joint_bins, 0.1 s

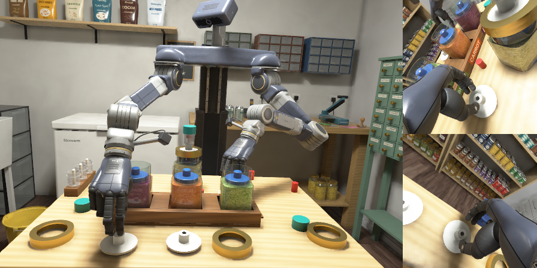R joints 25 68 -58 41 45 -55 11, 731 -264 879, 0 0 -100, 100 0 0, 43, tips 15 18 124, 24 76 125, 6 76 125, -10 40 66, -22 39 60. L joints 40 49 -83 107 42 -69 15, 449 24 879, 0 -1 -100, -71 70 -1, 24, tips 15 -27 124, 23 -66 126, 7 -66 125, -10 -40 66, -21 -39 60. Torso joints 569. Base. Camera 1277 -132 1187, -98 6 -19, 5 100 5

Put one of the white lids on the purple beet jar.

128 127 128 127 128 130 128 110 128 130 128 128 127 128 128 126 128 128 128 128 128 128 128 128 128 128 128 128 128 128 69 128 130 128 128 126 128 128 126 128 128 128 128 128 128 128 128 128 128 128
